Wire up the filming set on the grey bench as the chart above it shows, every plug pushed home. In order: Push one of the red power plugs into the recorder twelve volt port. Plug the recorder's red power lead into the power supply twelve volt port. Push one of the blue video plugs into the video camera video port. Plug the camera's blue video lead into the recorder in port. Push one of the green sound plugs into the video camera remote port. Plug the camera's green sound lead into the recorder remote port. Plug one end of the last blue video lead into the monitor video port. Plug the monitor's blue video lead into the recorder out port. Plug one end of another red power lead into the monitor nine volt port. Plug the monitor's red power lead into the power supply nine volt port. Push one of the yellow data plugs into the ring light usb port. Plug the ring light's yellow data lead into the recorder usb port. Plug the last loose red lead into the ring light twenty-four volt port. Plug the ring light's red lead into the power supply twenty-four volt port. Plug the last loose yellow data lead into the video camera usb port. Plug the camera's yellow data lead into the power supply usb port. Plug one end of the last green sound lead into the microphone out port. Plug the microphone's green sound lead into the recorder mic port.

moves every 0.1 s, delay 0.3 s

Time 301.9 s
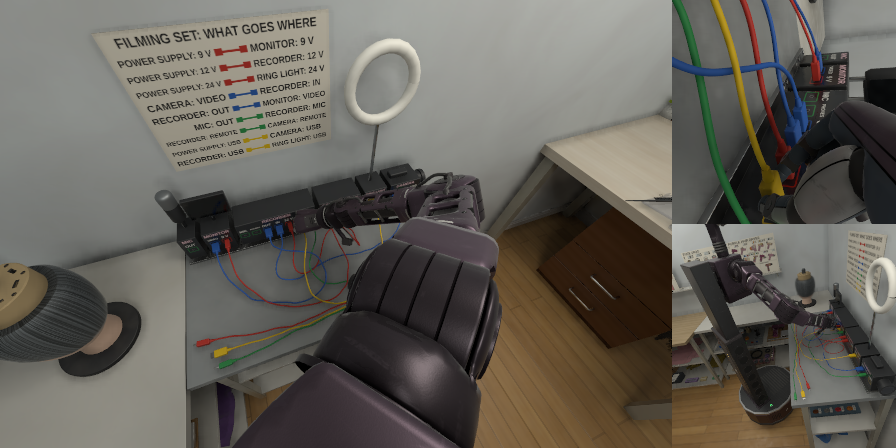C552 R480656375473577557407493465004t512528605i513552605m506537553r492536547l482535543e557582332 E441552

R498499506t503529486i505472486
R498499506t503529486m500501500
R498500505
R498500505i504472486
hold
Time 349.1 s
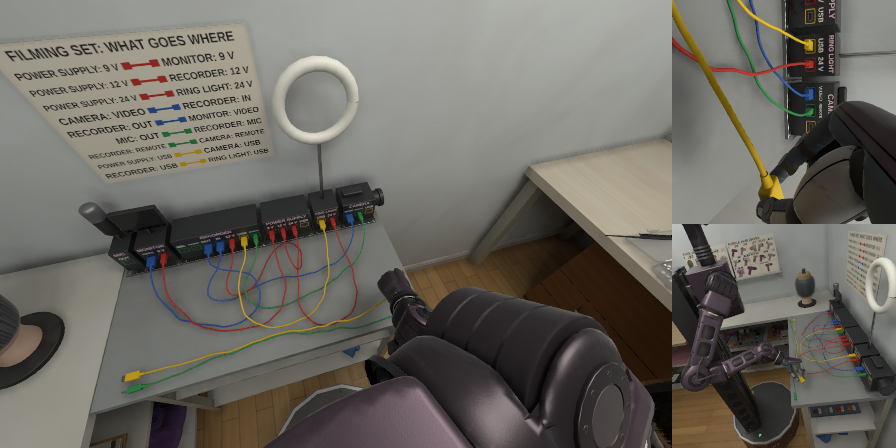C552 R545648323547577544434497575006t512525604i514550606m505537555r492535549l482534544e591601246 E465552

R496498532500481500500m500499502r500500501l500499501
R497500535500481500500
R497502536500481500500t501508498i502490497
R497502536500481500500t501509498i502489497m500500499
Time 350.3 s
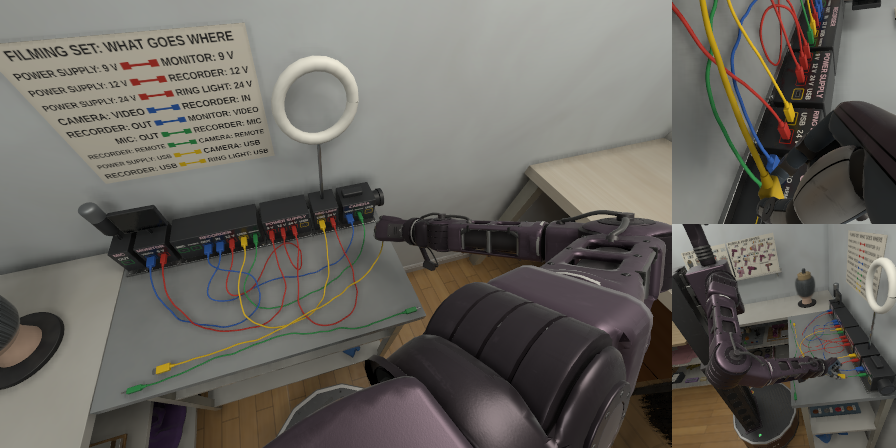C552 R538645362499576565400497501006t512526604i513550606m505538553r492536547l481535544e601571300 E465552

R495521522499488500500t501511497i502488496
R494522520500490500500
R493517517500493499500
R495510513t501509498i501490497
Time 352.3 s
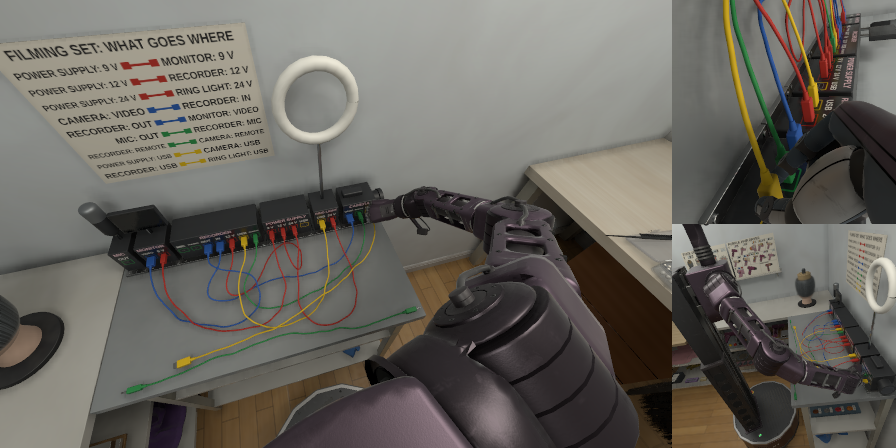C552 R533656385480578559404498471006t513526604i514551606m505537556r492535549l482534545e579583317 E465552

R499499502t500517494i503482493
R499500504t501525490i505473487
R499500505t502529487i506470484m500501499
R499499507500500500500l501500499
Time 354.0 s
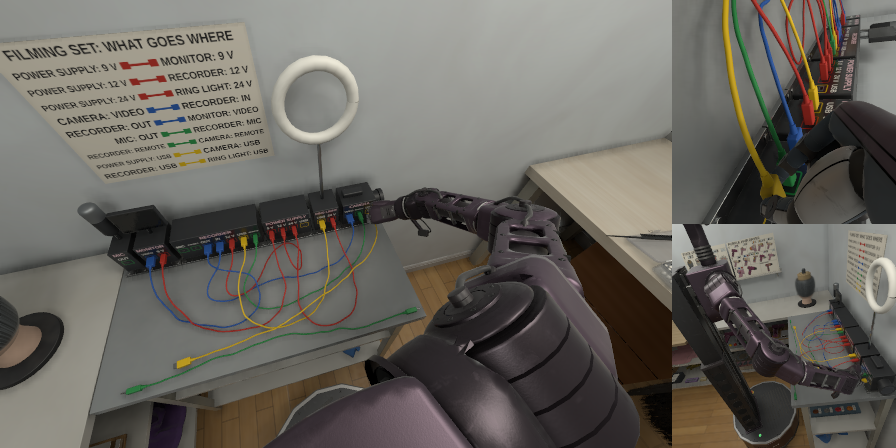C552 R534656384480578559404497471004t510528604i513550606m506538553r491536547l482535543e580582316 E465552

Ri503485494
Rt503512497i502488496
Rt502510497i501490496
Rt502509498i501491497
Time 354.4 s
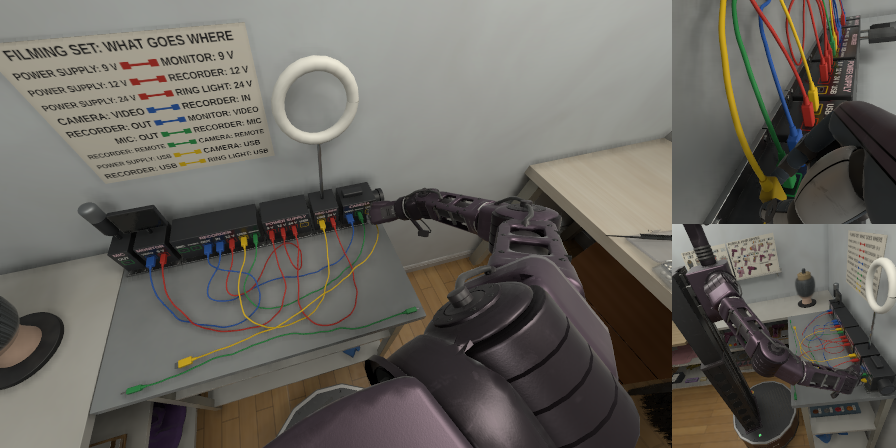C552 R534656383480578559404497471006t509525605i513549606m506538553r491536547l482535543e581582316 E465552

Ri501492497
Ri501492498m500500501r500500501
Rt502509498i501493498l500500501
Rt502508498m500500502r500499501
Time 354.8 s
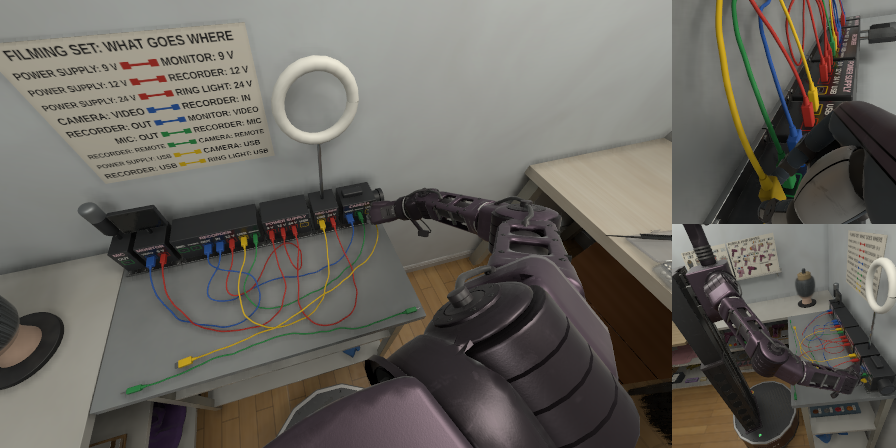C552 R534656383480578559404497471006t510525605i513550606m506538553r491536547l482535543e581582316 E465552

Rr500499501
R500500500500501500500t501507498m500499502l501499501
R500500500500504501500r500500501
R499500501499507501500
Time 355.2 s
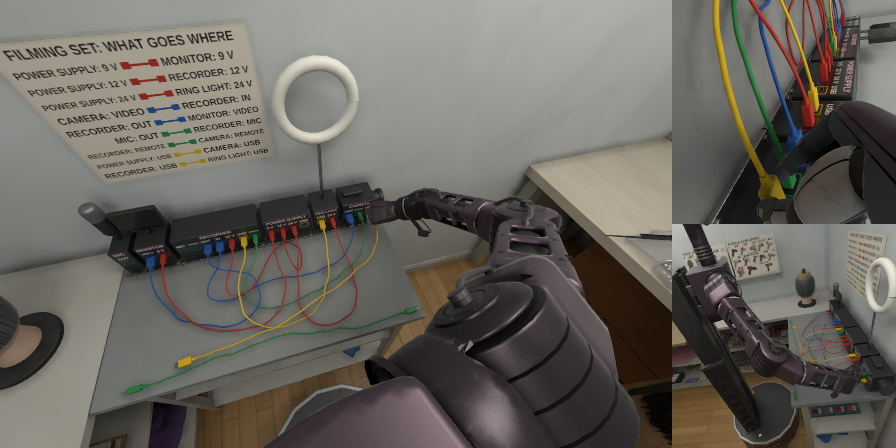C552 R534656383480578559404497471006t511525605i513551606m506538554r491536548l482535544e581582316 E465552

R498499502499507501500
R498499503
R498500503500502500500
R499500503
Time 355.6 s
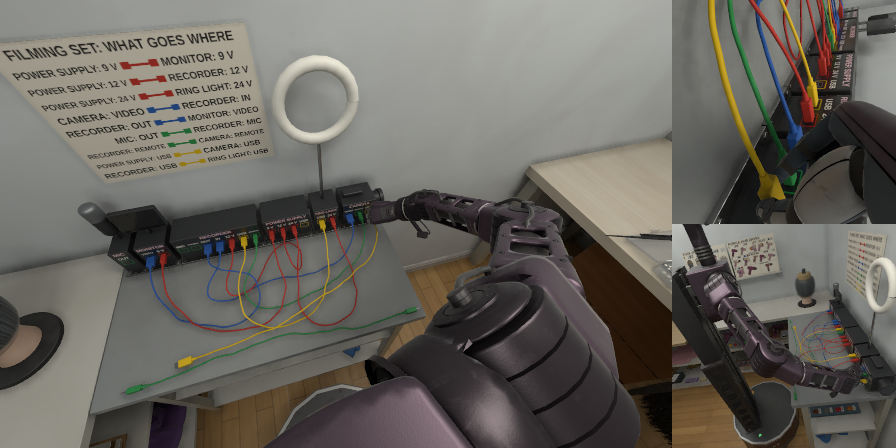C552 R534657384483579559403496476006t512525605i513550606m506537555r491535549l482534544e581582315 E465552

R499499502
Rt500508498i501492497
Rt500509498i501490497
Rt500510497i501489497m500501499r500500499l500501499
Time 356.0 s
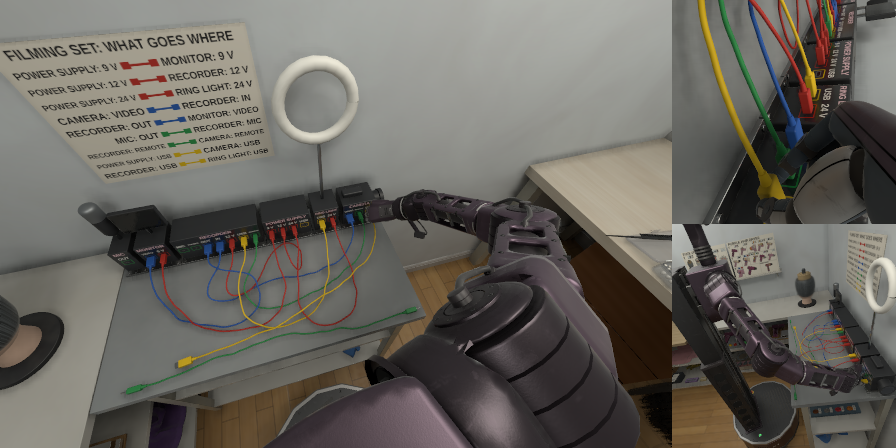C552 R533657385485579559402496480006t512525605i513550606m506537555r491535549l482534545e580582316 E465552

Rt501512496i502488496m500501498
R500500502t501519493i503480492
R499500504t503528488i506472485
R498500505t503529487i502470484r500501499
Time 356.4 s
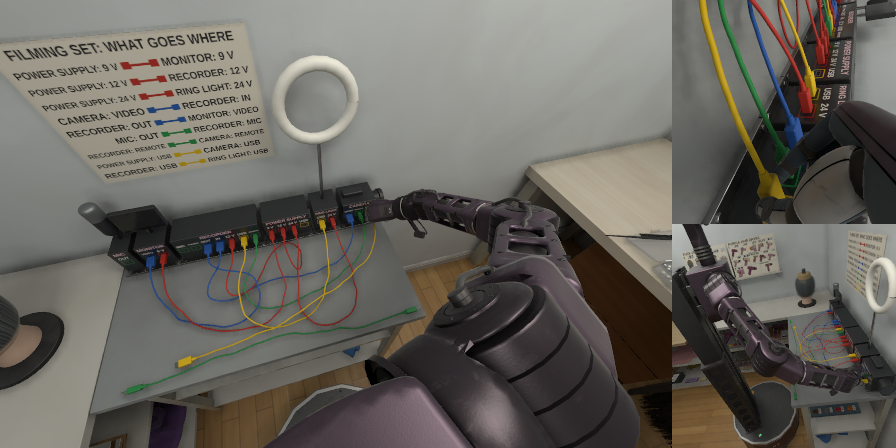C552 R533657385485579559402496480005t512526605i513550606m506537556r491535549l482534544e580583316 E465552

R497499505t506521492i496479489m500500499l500500499
R497498507t510523491i501478489
Rt513527488i503477488r500500499
Rt514533485i503477488
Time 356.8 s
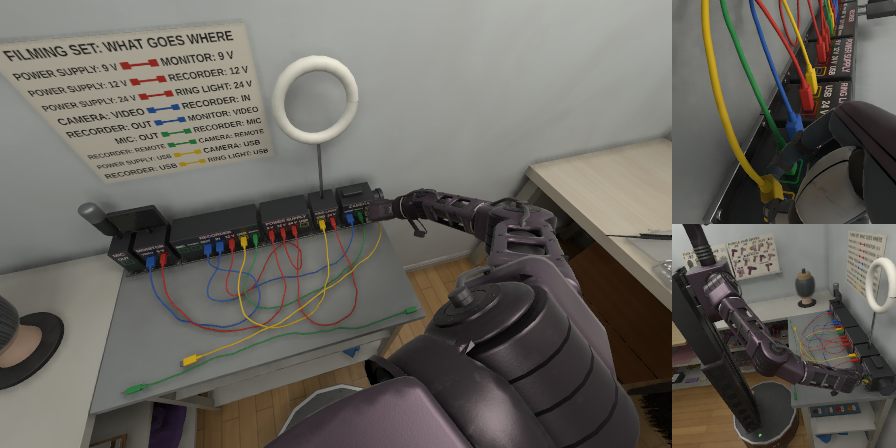C552 R533657386485579559402496480003t507527603i516548606m506538554r492536548l482535544e579583316 E465552

Rt514532486
hold
Rt514537482i504474486
R497500506t514539479i505472484
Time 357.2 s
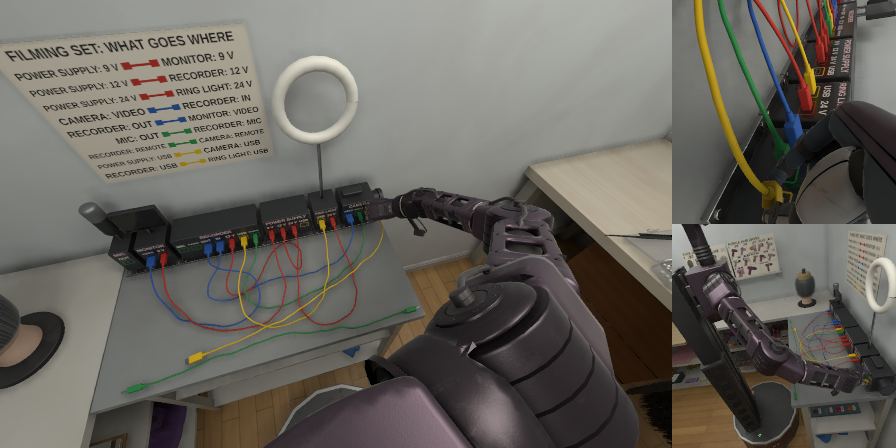C552 R533657387485579559402496480005t506524604i515546604m506538553r492536547l482535543e579583317 E465552

R497501505i506471483
R498501505t506536480i507467480
R499501505t503533482i508465479
R500501505
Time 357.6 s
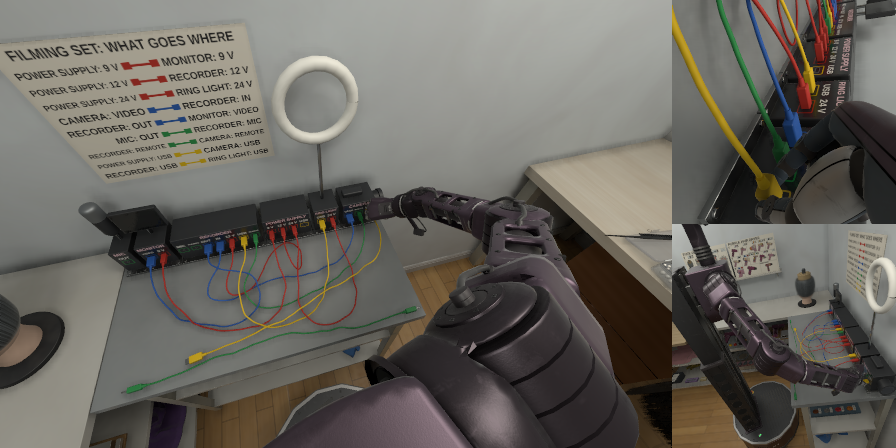C552 R533656387485579559402496480005t512525605i514548605m506538553r492536547l482535543e578583317 E465552

R500501506
R500501507t501532483
R499500507
R499500508
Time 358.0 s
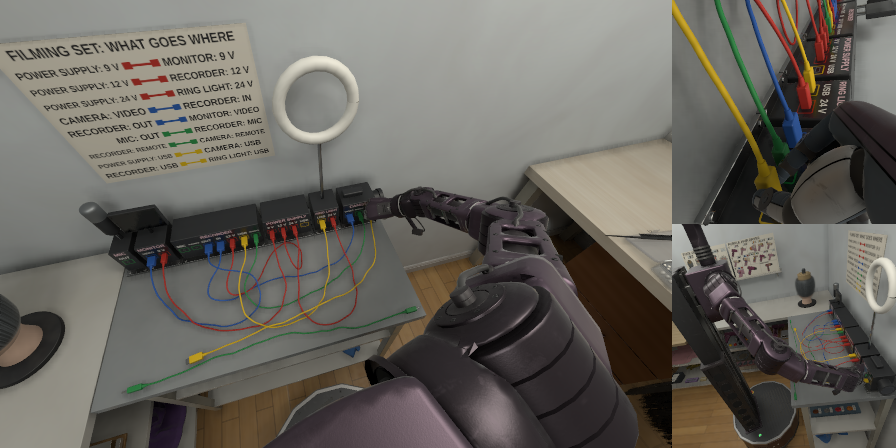C552 R532657388484579559402496480003t518528603i513551606m506538553r492536547l482535543e577584318 E465552

Rt499532483i508464478
R500501507
hold
Rt497531484
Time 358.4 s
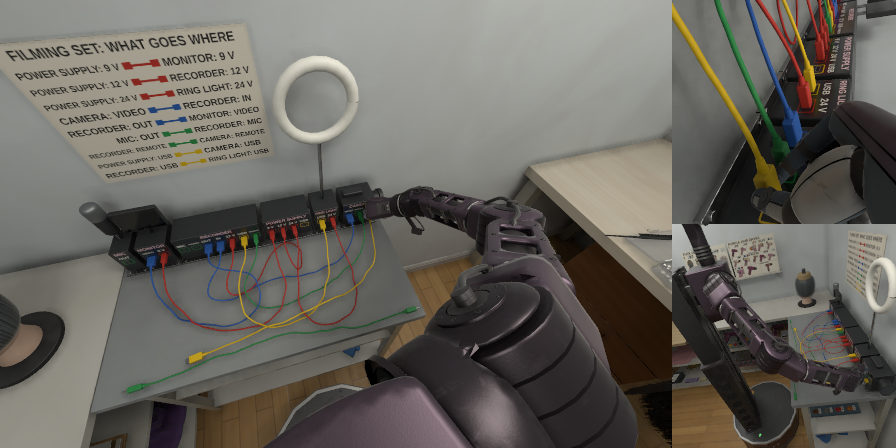C552 R532657389484579559402496480003t519528603i513551606m506538553r492536547l482535543e576584318 E465552

hold
hold
R502500504500498500500
R502499504500495500500t496531484i508463477
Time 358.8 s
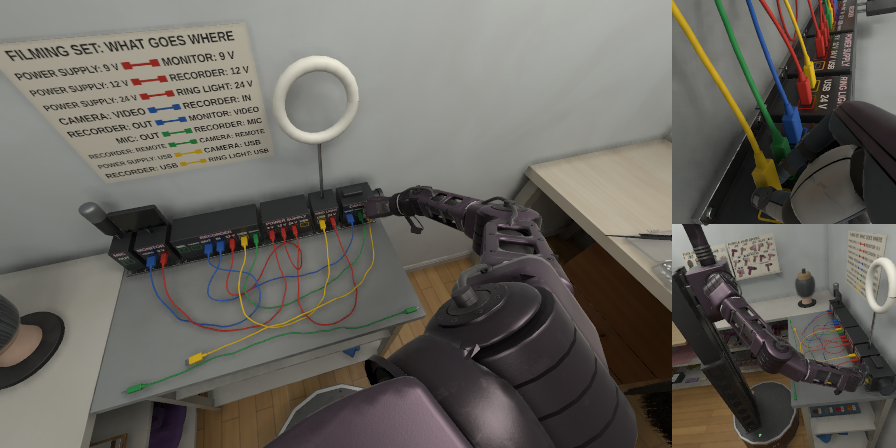C552 R532657389484579559402496480003t519529603i513551606m506538553r492536547l482535543e576585318 E465552

R503499504501493500500
R503500505501493500500
R503500505501493500500t494529484i508462476
R502499505501494499500
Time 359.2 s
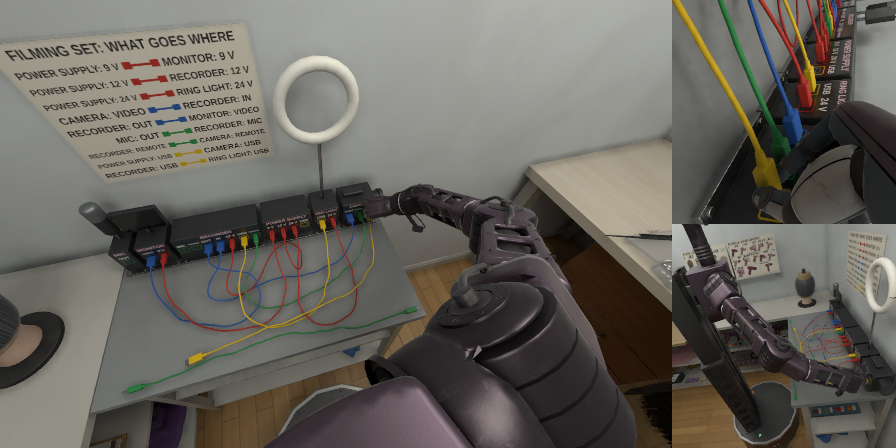C552 R532657389482579558403495476003t518529603i513551606m506538553r492536547l482535543e575585319 E465552

Rt493527486
R501499504500499500500
hold
Rt492526486i508459475
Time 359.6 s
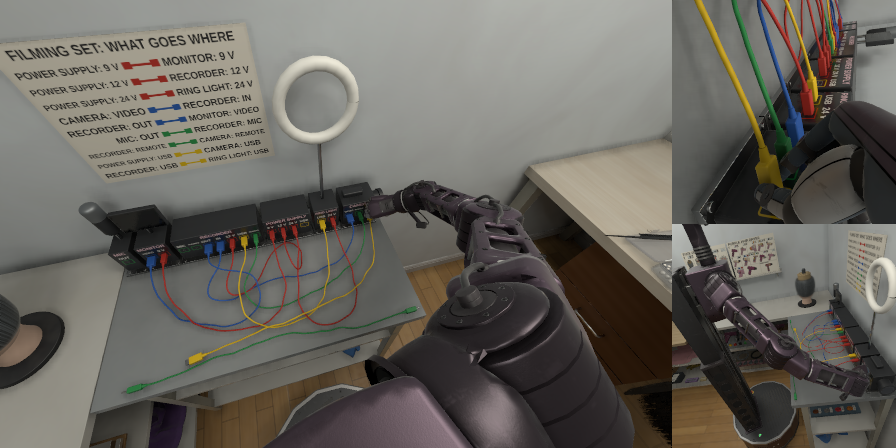C552 R533657390476579556406495466001t518532603i513554607m506538553r492536547l482535543e570586321 E465552

hold
hold
R499499505501500499500
R499499506501499499500
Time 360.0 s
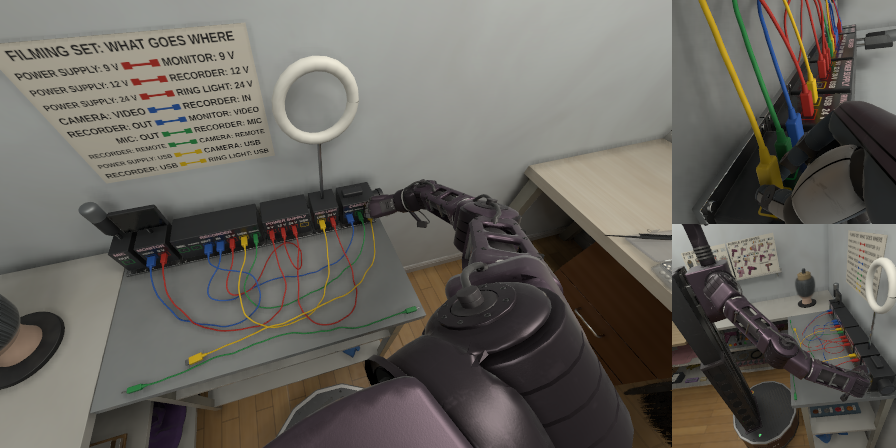C552 R533657390475579556407495465001t517532603i513554607m506538553r492536547l482535543e569586321 E465552

R499499506501499500500t493526486
R499500506501499500500
R499500507501499500500
hold
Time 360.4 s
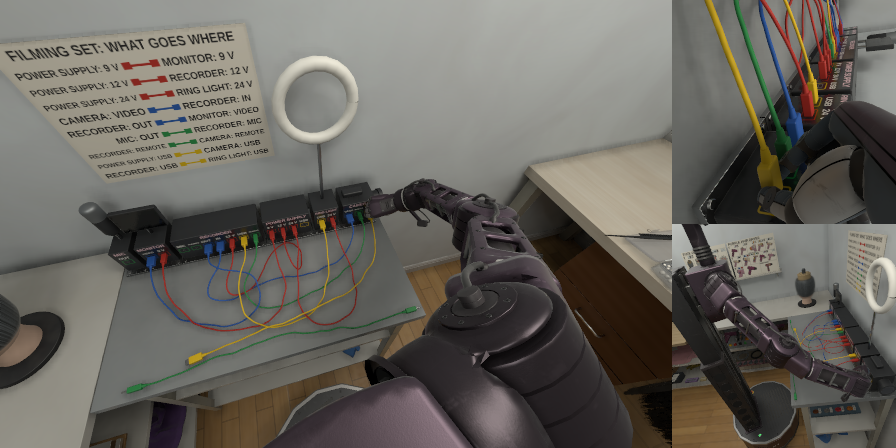C552 R533657390474579555407496463002t515532603i513554607m506538553r492536547l482535543e569586322 E465552

Rt496525487i507459474
hold
hold
hold
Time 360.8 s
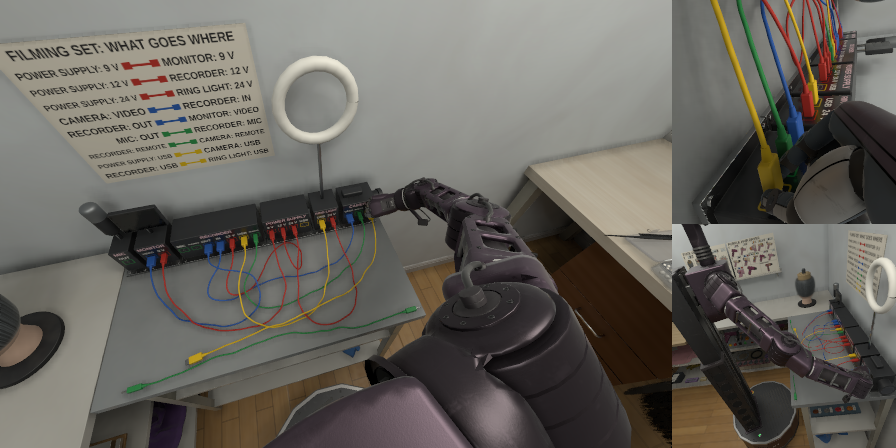C552 R533657391473579555408495462002t513532603i513554607m506538553r492536547l482535543e566587323 E465552

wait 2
R498499507
hold
R498500507
R498500507
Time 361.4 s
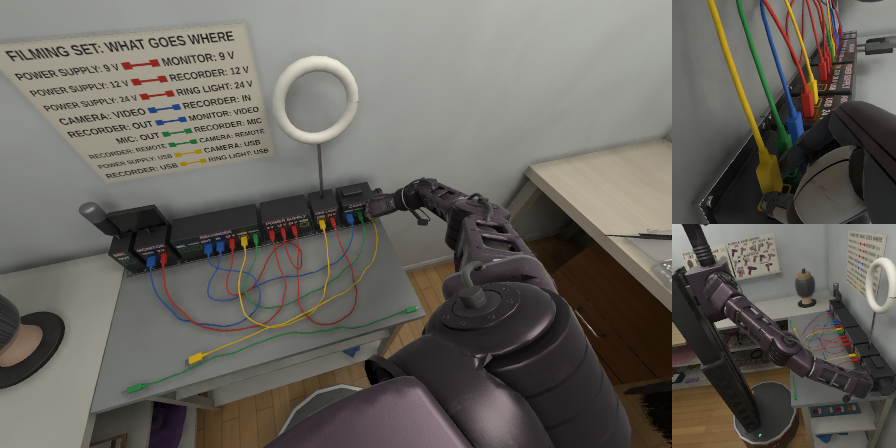C552 R533657391473579555408495462003t512530603i514553606m506538553r492536547l482535543e566587323 E465552

Rt506530483i507462477
R497500508
R497500508
Rt502528485
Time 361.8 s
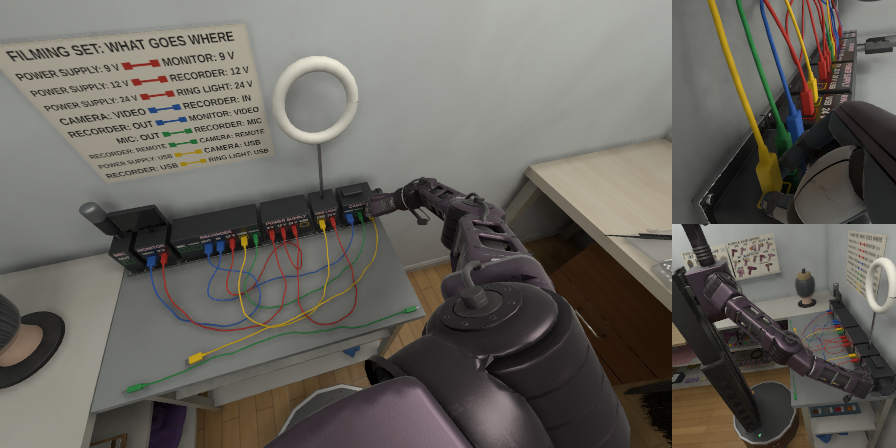C552 R533657392473579555408495462002t511531603i514553606m506538553r492536547l482535543e564587324 E465552

hold
hold
R498500503t501524488i506465482
R498500500t500517493i504474490
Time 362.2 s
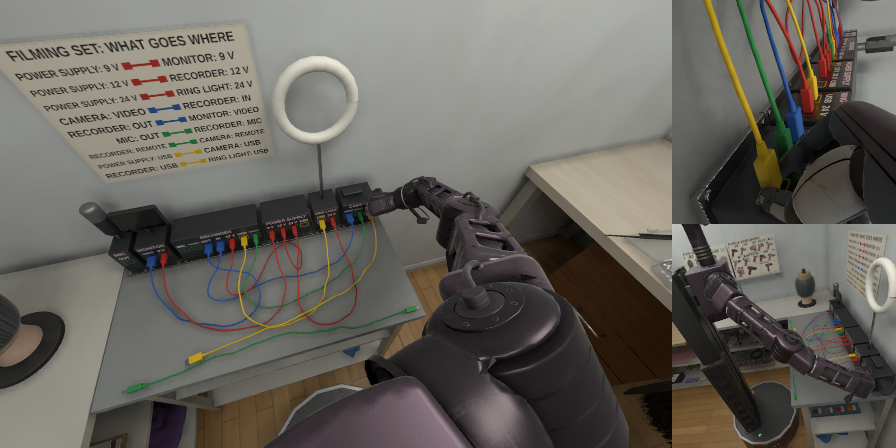C552 R533657392473579555408496462002t515532603i513554606m506538553r492536547l482535543e562587324 E465552

R498500499500500500500t500506498i501491498
Rt500499500i500501500
R497500500t500498500i500503500
R496500498t500496500i500504499
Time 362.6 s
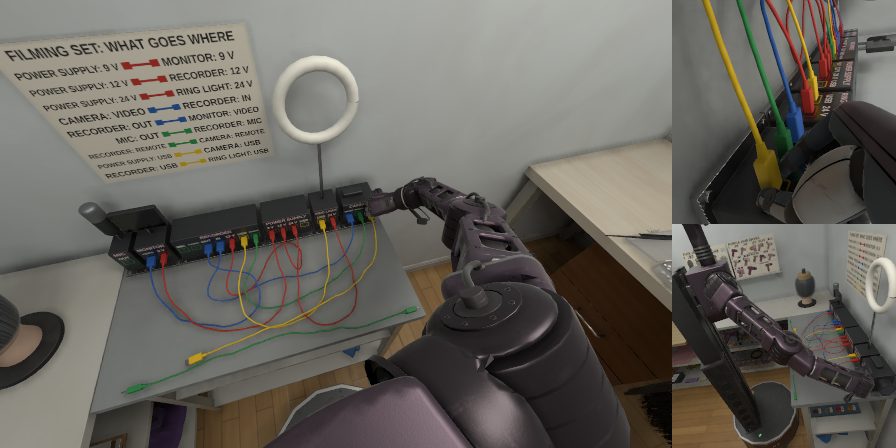C552 R533657392474579556408496462002t515531603i513554606m506538553r492536547l482535543e565587323 E465552

R498500494501502500500
R501500488502503500500i500503500
R503500485502504500500
R503500483502504500500
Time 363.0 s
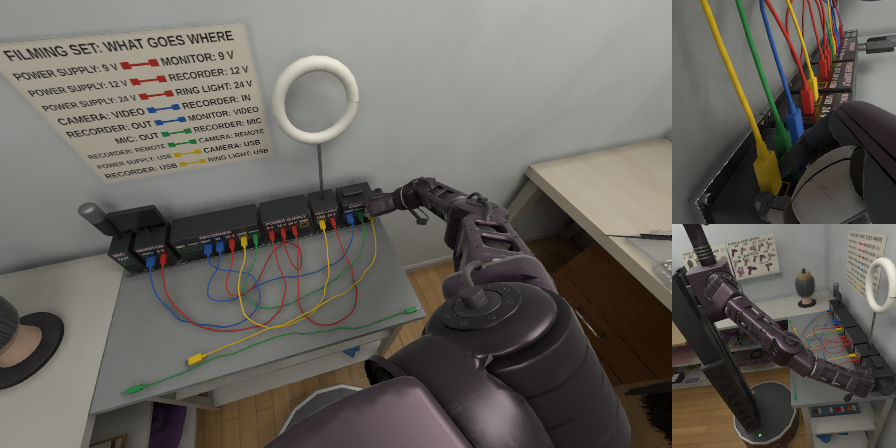C552 R532657391474579556408496462008t515527603i513557606m506538553r492536547l482535543e566587322 E465552

R502500484502504500500i500502500
R502500487502503500500i500501500m500500502r500499501l500500501
R501500492t499498501i500499500m500499505r500498503l501498502
Rt498497501i500497499m500498506r500499505l500499503
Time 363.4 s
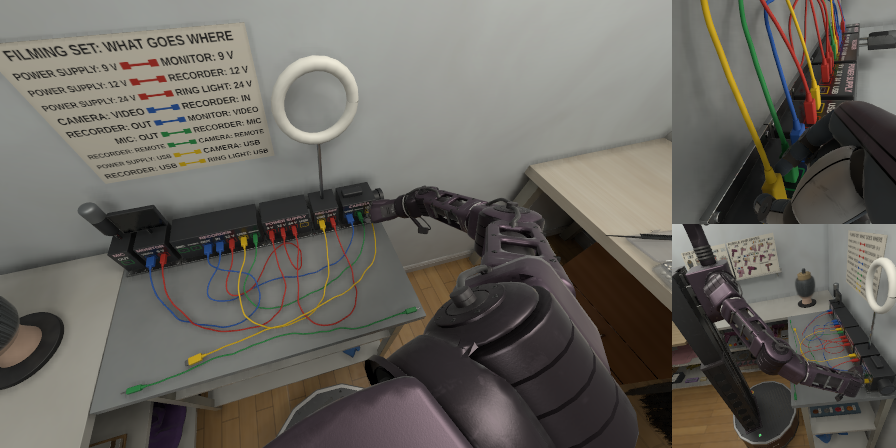C552 R534657385477577559406497467010t515526603i513559606m506538553r492536547l482535543e576585317 E465552

R500499499m500499506r500499503
Rt498502501i500493500m500500505r500500506l500499505
Ri500495500
Rt499504500i500494500
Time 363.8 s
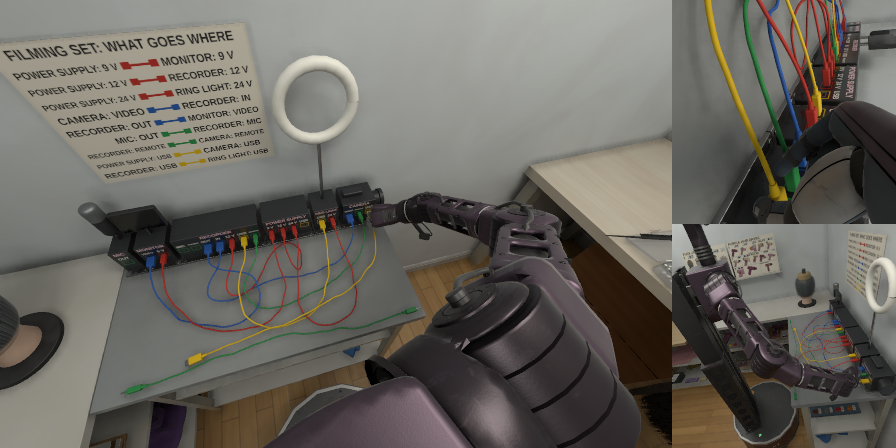C552 R534658383478576561405497469010t514524604i513558606m506536558r492534551l482533545e581583315 E465552

Rt500505500i501493500r500500501
Rt500505500
Rt500504500i501493500
Rt500505500i500498499
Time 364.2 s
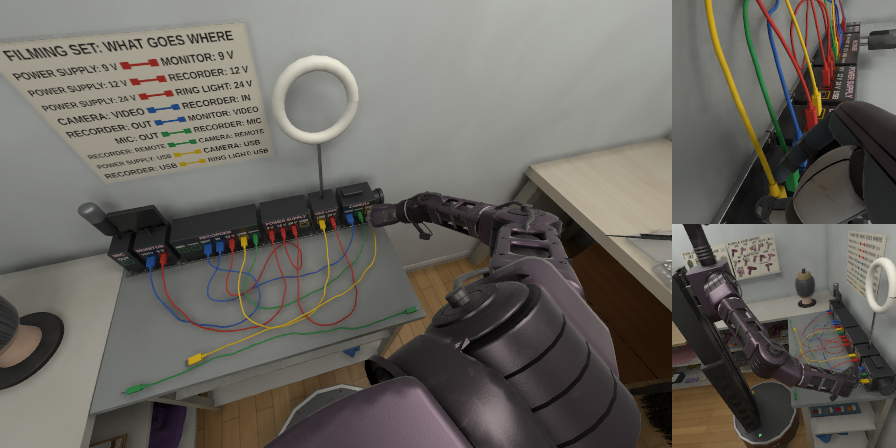C552 R535658382478576561405497469005t513527605i513552606m506536562r492534556l482532549e581583315 E465552

Rt500505500
Rt500504499i501493498
Rt501510497i502487496m500500499r500500499l501501499
Rt501516494i503481493m500500497r500500497l501501498
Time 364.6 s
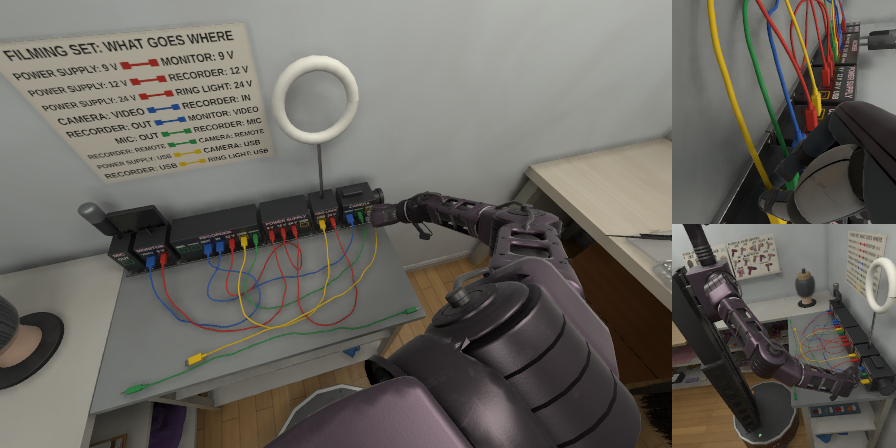C552 R534657382478576561405497469000t513531605i514546606m506536562r492534556l482532550e581583315 E465552

Rt502518493i504481492
Rt501512496i502487495m500500497l500500498
Rt500509497i501490496m500500497r500500498l500500498
Rr500500498
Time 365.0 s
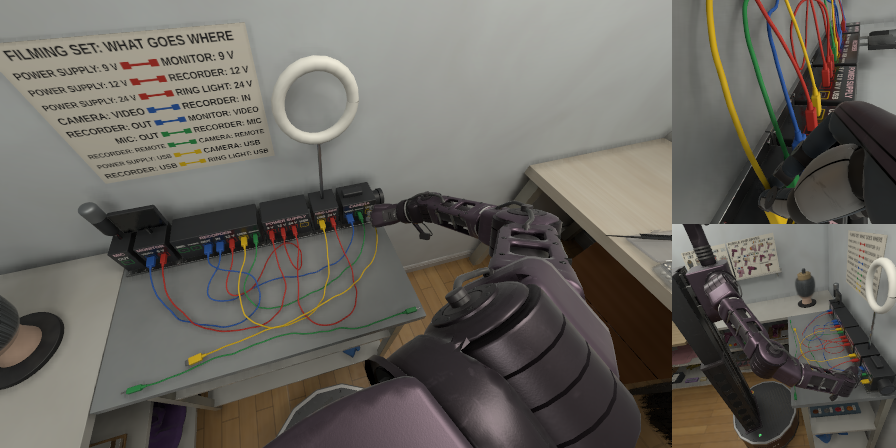C552 R535657382478576561405497469000t513531605i514544606m506536560r492534554l482533548e581583315 E465552

Ri502489496m500500497r500500498l500500498
Rr500500498l500501498
R499499500
R499498500
Rm500501500r500501499
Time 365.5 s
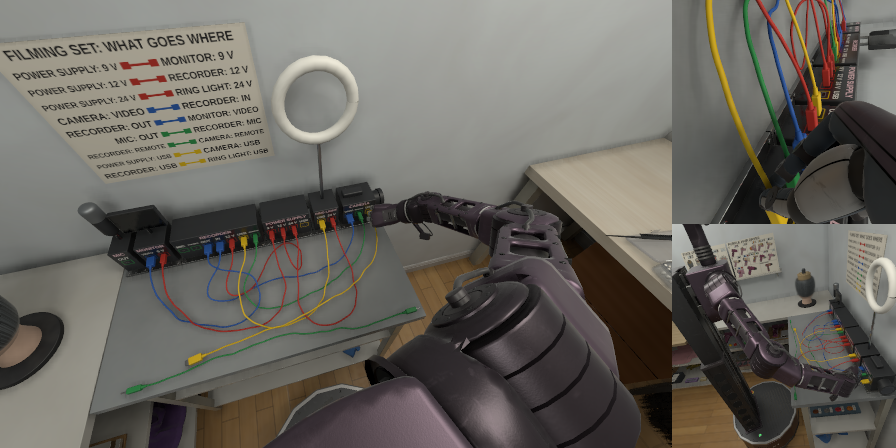C552 R535658382478576561405497469000t513532605i514545606m506537556r492534551l482533545e581583315 E465552

R499499500
hold
hold
R498499501t501511496i503486495m500500499r499501499
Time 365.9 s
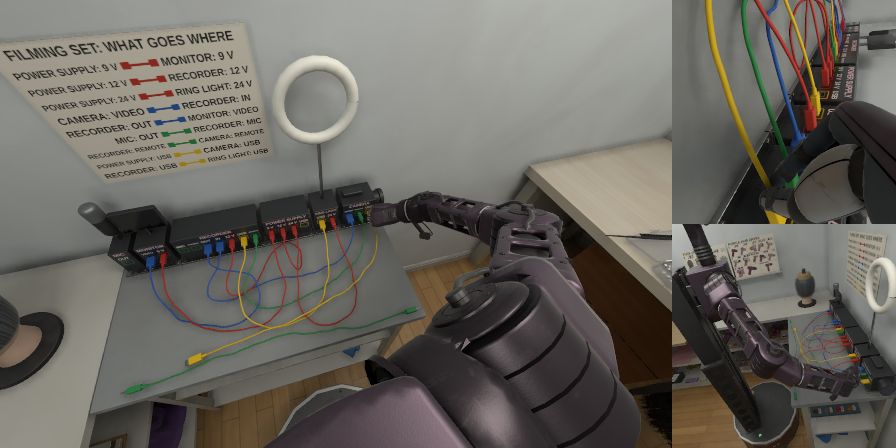C552 R534657383478577561405497469000t513532605i514545606m506537555r492534550l482534544e581583315 E465552

R498499502t501512496i503485495l500501499
R498499503t501514495i502483493m500500498r500501498
R498500504t499515495i498483493
R497499505t499517493i498482492
R497500506t499513495i502487494
R497501506t497509497i501493497m500500501r500500501l500499501
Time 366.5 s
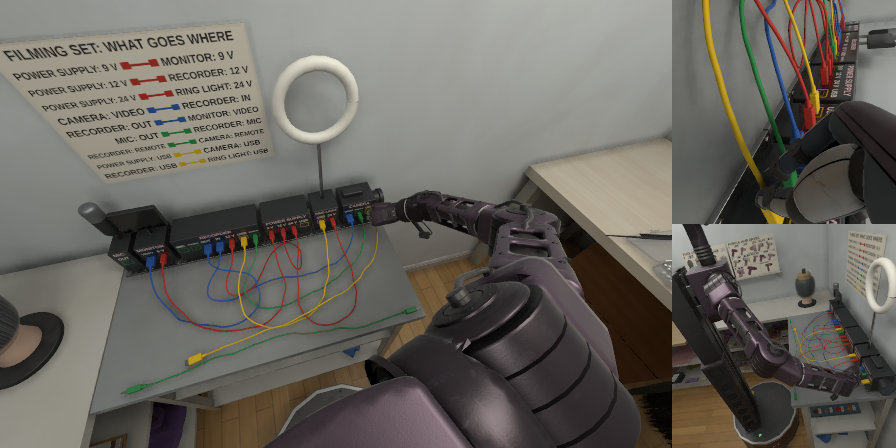C552 R534657383478577560405497469000t515531605i518544606m506537554r491536548l482535543e580583315 E465552

R497501508i501493497m500500502r500499502
R497501509m500500503l501499502
R497502509r500499502
hold
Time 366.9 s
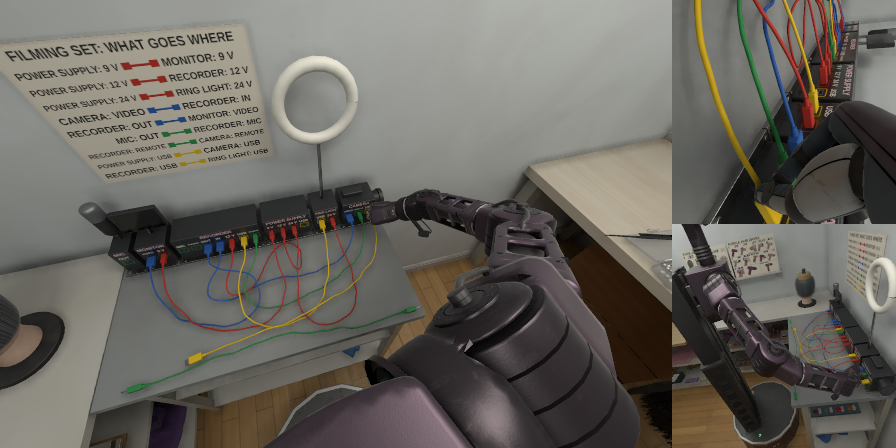C552 R534657384478577560405497469000t518533605i515539604m506537553r492536547l482535543e579584316 E465552

Rm500499501l500500501
R497503508
hold
hold
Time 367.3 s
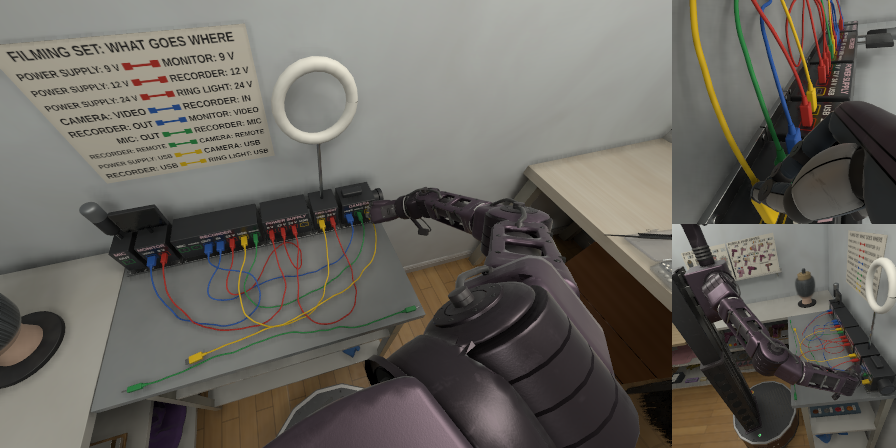C552 R534656386478577560405497469000t520532605i516539604m506537556r492535550l482534545e578584318 E465552

R497502508
hold
R496501508
R496500508
R496500508
R496500507
R496500507
hold
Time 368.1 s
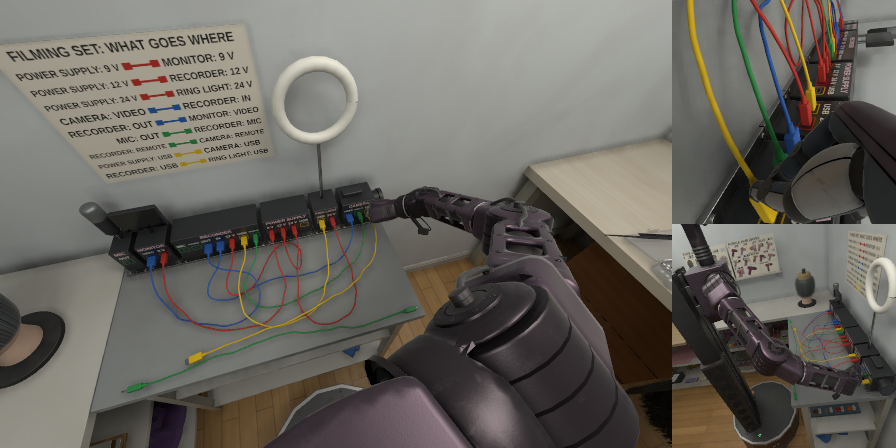C552 R533656386478577560405497469000t522532605i516538604m506536557r492535550l482534546e578584318 E465552

hold
R497502503
R498503500
R499504497
R500504496t493510497r500500501
R500504495t493505498i499498499m500500502r500500502l500500501
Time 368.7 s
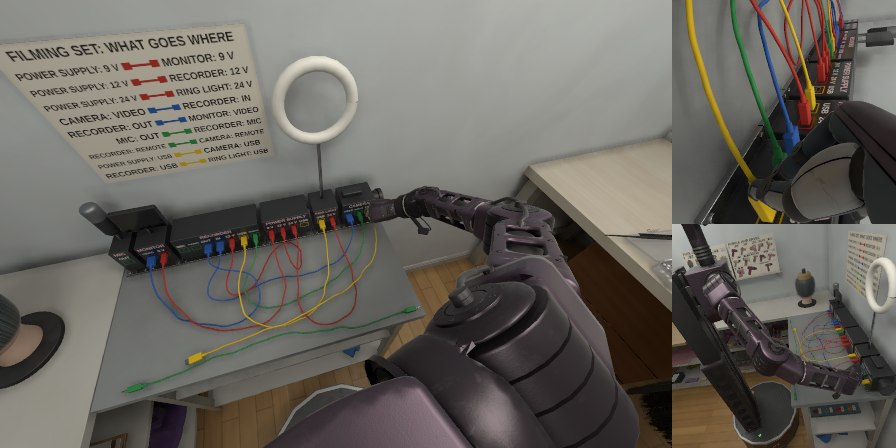C552 R533656386478577560405497469000t523533605i516538604m506536557r492535550l482534546e579583317 E465552

R500504495t494497499i498508501m500500504l500499502
R500504497t495491500i498515501m499500505r500500502l500499503
Rt498490500i498517501
R499502499t499491500i498513500r500500502
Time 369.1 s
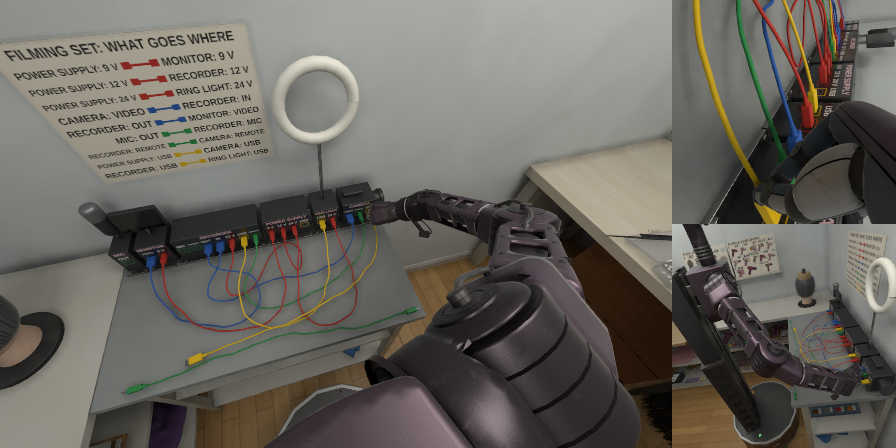C552 R534657383478576561405497469000t518532605i516540605m506536557r492535551l482534546e581583315 E465552

R499501499t500496500i499505500m500500501l500500501
Rt500499500i499500500r500500502
Ri500499500
Rt500501500i500499500r500499501
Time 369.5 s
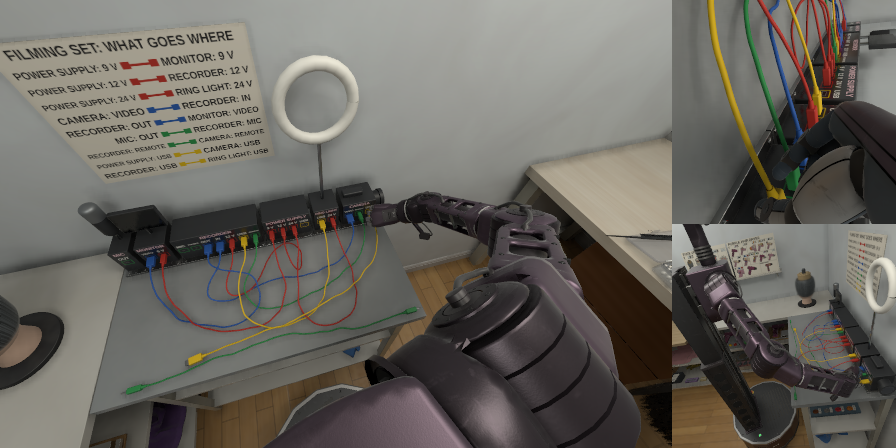C552 R534658383478576561405497469011t513523605i513556605m505536562r492535553l482533549e581584315 E465552

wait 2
R498499503
R497499506
R497499507
R498499506
